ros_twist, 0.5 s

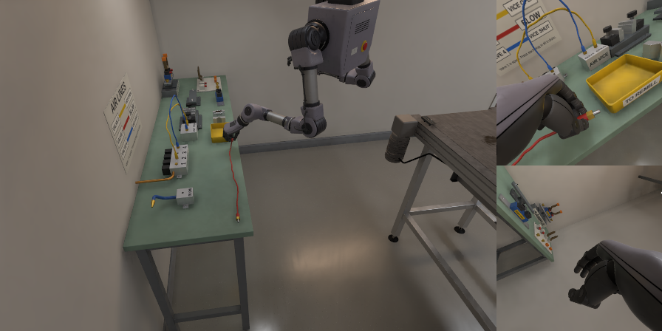R 516 -397 220, 65 -34 -68, 76 37 53, 31, tips 15 24 124, 23 70 125, 5 70 125, -11 40 66, -27 38 59. L 379 339 58, 18 -9 -98, -73 -68 -7, 8, tips 15 -31 124, 21 -54 126, 5 -55 125, -12 -43 56, -28 -40 51. Base. Camera -627 1262 904, 55 -57 -60, -74 -67 -4

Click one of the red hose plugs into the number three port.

right_twist: {linear: {x: 0.000, y: 0.000, z: 0.000}, angular: {x: 0.00, y: 0.00, z: 0.00}}
right_gripper: {position: 0.031}
right_thumb: {thumb_x: 0.000, thumb_y: 0.000, thumb_z: 0.000}
right_index: {index_x: 0.000, index_y: 0.000, index_z: 0.000}
right_middle: {middle_x: 0.000, middle_y: 0.000, middle_z: 0.000}
right_ring: {ring_x: 0.000, ring_y: 0.000, ring_z: 0.000}
right_little: {little_x: 0.000, little_y: 0.000, little_z: 0.000}
left_twist: {linear: {x: 0.001, y: 0.018, z: 0.056}, angular: {x: 0.27, y: -0.10, z: -0.63}}
left_gripper: {position: 0.000}
left_thumb: {thumb_x: 0.000, thumb_y: 0.000, thumb_z: 0.000}
left_index: {index_x: 0.000, index_y: 0.000, index_z: 0.000}
left_middle: {middle_x: 0.000, middle_y: 0.000, middle_z: 0.000}
left_ring: {ring_x: 0.000, ring_y: 0.000, ring_z: 0.000}
left_little: {little_x: 0.000, little_y: 0.000, little_z: 0.000}
cmd_vel: {linear: {x: 0.000, y: 0.000}, angular: {z: 0.000}}
